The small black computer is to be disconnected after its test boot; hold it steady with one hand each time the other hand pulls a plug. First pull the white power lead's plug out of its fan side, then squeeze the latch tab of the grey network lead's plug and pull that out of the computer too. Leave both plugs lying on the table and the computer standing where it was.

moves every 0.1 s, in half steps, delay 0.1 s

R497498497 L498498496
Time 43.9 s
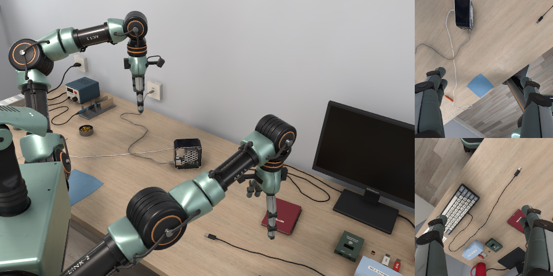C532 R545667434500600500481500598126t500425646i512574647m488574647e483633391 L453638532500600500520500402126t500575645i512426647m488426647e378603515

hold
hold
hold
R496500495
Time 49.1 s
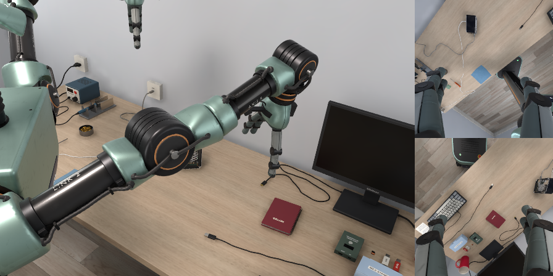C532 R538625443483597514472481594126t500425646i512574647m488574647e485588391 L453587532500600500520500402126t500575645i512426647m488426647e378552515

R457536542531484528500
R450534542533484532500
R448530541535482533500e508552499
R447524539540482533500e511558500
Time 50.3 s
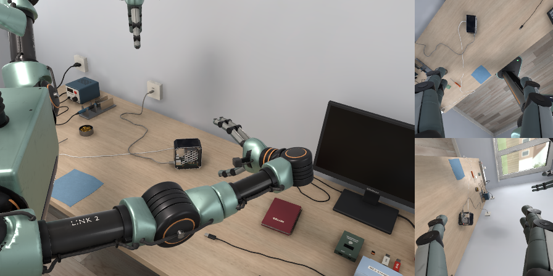C532 R519642466433524570492404525126t500425646i512574647m488574647e489627388 L453587532500600500520500402126t500575645i512426647m488426647e378552515

R545574468526530496500
R541576464524530495500
R537578459521532493500
R531574455518532492500
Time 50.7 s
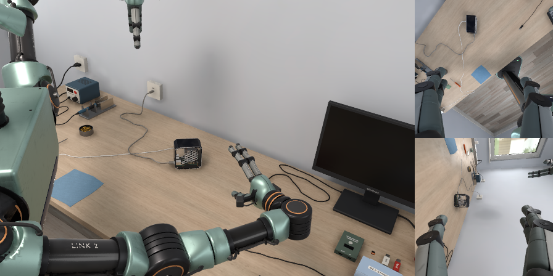C532 R530659460451510587492401507126t500425646i512574647m488574647e485647379 L453587532500600500520500402126t500575645i512426647m488426647e378552515

R526572453514530492500
R517568452511528491500
R511564452510524492500
R507558454508522492500
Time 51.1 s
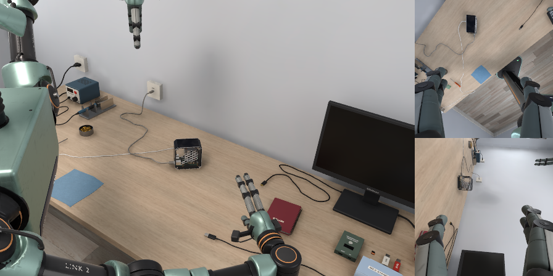C532 R535674450472503596487401500126t500425646i512574647m488574647e477664371 L453587532500600500520500402126t500575645i512426647m488426647e378552515

R505554455505522491500
R501546461503518492500
R497542462502516495500
R496530469502514495500
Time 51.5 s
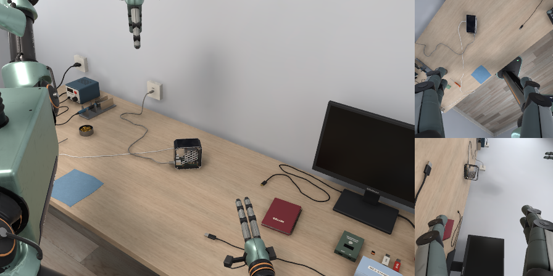C532 R537686441487501599481402499126t500425646i512574647m488574647e469673364 L453587532500600500520500402126t500575645i512426647m488426647e378552515

R495526472500512496500
R495520478500508496500
R498514484501506497500
R498506490
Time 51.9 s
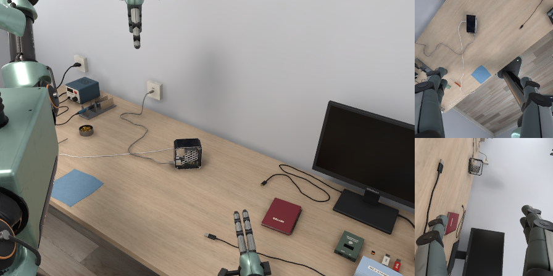C532 R536692436494501600477403500126t500425646i512574647m488574647e463678360 L452587532500600500520500402126t500575645i512426647m488426647e378552515

R498502494
hold
hold
hold
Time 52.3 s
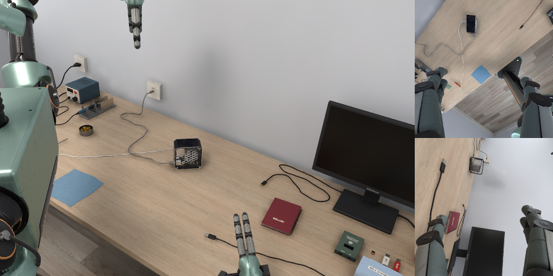C532 R536693435495501600477403500126t500425646i512574647m488574647e462679359 L453587532500600500520500402126t500575645i512426647m488426647e378552515

hold
hold
R497496497
R497494497
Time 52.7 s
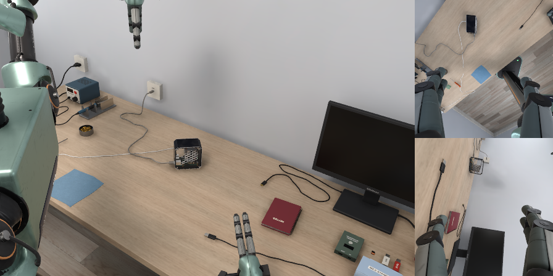C532 R536692435495501600477403500126t500425646i512574647m488574647e462679359 L453587532500600500520500402126t500575645i512426647m488426647e378552515

hold
hold
hold
hold
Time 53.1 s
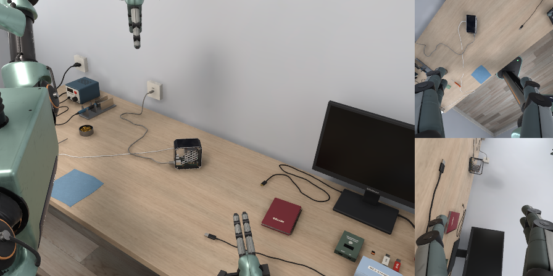C532 R536692435495501600477403500126t500425646i512574647m488574647e462679359 L453587532500600500520500402126t500575645i512426647m488426647e378552515

hold
L501500497
L505502496497498497500
L508506494494494496500
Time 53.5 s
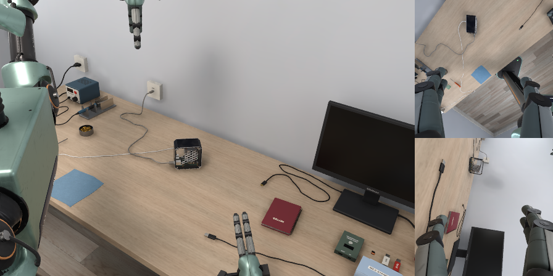C532 R536692435495501600477403500126t500425646i512574647m488574647e462679359 L453587532500600500520500402126t500575645i512426647m488426647e378552515

L511512495491492495500
L517516493489490494500
L520518492486488493500
L526520489484486492500
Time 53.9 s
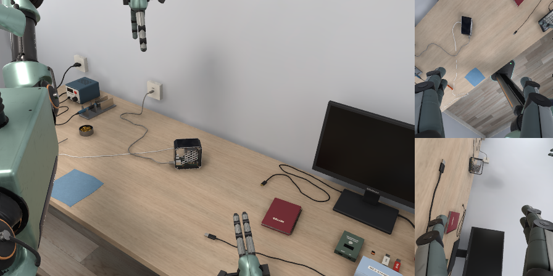C532 R536692435495501600477403500126t500425646i512574647m488574647e462679359 L457591531504600492526491404126t500575645i512426647m488426647e379555518

L529524486479484491500
L533528484475480491500
L534530484470478491500
L538530482468476491500
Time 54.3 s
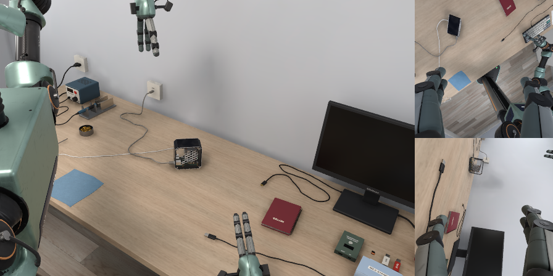C532 R536692435495501600477403500126t500425646i512574647m488574647e462679359 L464597528512596476538473411126t500575645i512426647m488426647e381560523

L543530478465472493500
L545530473459472495500
L546530470454470498500
L546528470450470499500
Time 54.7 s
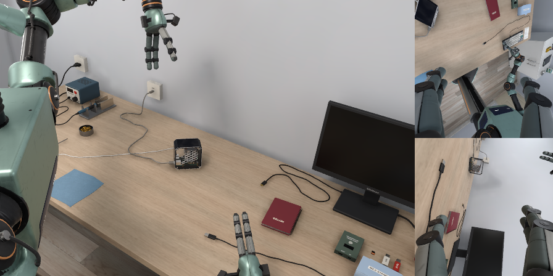C532 R536692435495501600477403500126t500425646i512574647m488574647e462679359 L474603523523585453553448432126t500575645i512426647m488426647e384569531

L547526468446468501500
L547524468441468505500
L547520468434470508500
L548518469430470509500
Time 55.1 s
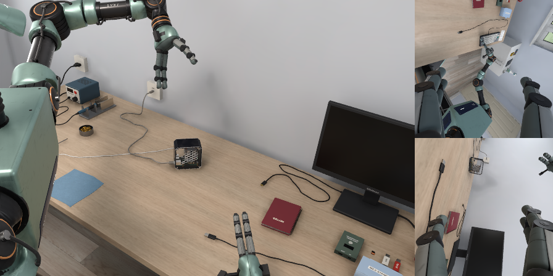C532 R536692435495501600477403500126t500425646i512574647m488574647e462679359 L485609516535560428566430473126t500575645i512426647m488426647e387582538

L548518474425468513500
L543516484423470517500
L543516493416470522500
L542520507413470525500
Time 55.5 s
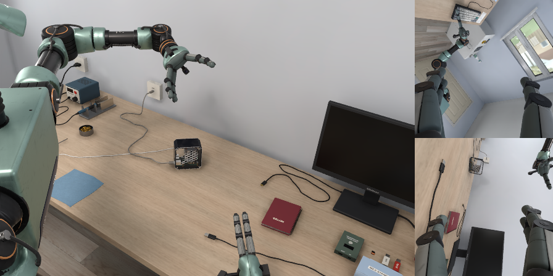C532 R536692435495501600477403500126t500425646i512574647m488574647e462679359 L496612511548518414575441530126t500575645i512426647m488426647e390600543

R498498496 L538528519410470529500
L535540533405470533500
L530554546402472536500
L526572557399474538500
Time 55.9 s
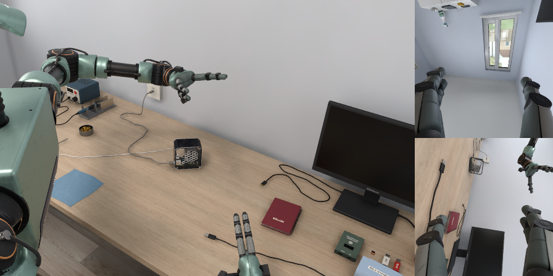C532 R536692435495501600477403500126t500425646i512574647m488574647e462679359 L506619517568477430571497570126t500575645i512426647m488426647e389618543

L520592565392474542500
L516614576380476550500
L511630580375480554500
L507630575376482551500
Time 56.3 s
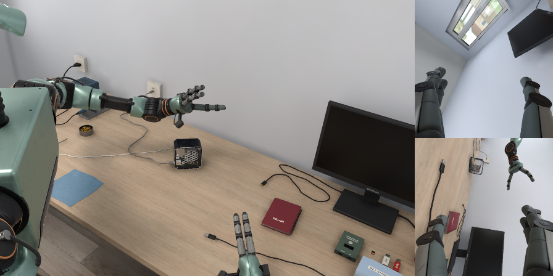C532 R536692435495501600477403500126t500425646i512574647m488574647e462679359 L511641534589463474545575548126t500575645i512426647m488426647e384641537

L505616565385486546500
L507598553397488538500
L507588549402488536500
L508578544408486534500
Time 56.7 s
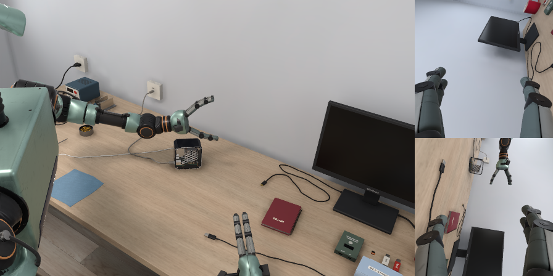C532 R536692435495501600477403500126t500425646i512574647m488574647e462679359 L514667549599489506513596473126t500575645i512426647m488426647e380651531

L507566538419486534500
L507560534428484534500
L503550529438484534500
L499542524449484534500
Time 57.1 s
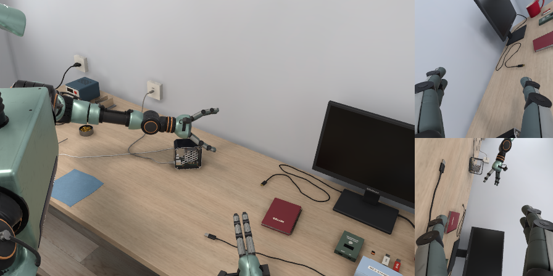C532 R536692435495501600477403500126t500425646i512574647m488574647e462679359 L516683557597521514497565424126t500575645i512426647m488426647e383652531

L495534519462484533500
L491528515468486533500
L486524512474488532500
L483520511479488533500
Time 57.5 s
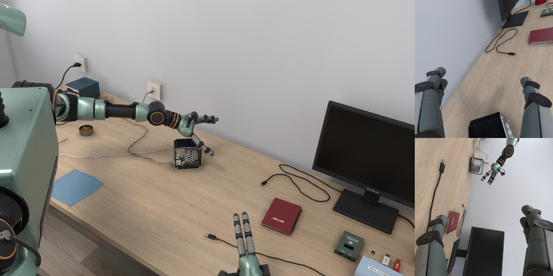C532 R536692435495501600477403500126t500425646i512574647m488574647e462679359 L514691562587548514493540409126t500575645i512426647m488426647e387651532

L480516508481488532500
L477512507483488531500
L473508507484488530500
L469504504485488528500
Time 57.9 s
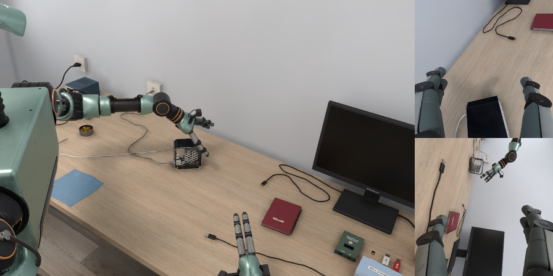C532 R536692435495501600477403500126t500425646i512574647m488574647e462679359 L510696564571569513494525403126t500575645i512426647m488426647e391651533

L468500502487490527500
L470498501487490527500
L470496500487488525500
L470496500488490522500
